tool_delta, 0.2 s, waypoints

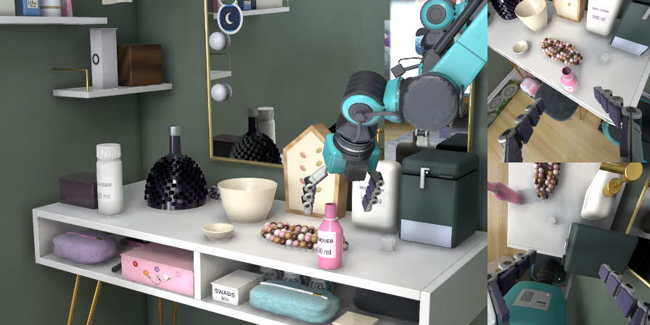R 388 228 1418, 0 100 0, 57 0 82, 116. L 167 310 1221, -7 81 58, 99 -1 14, 96. Camera 447, 0 19 98, 100 1 0

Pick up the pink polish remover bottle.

R500500500 L503500519498503506500
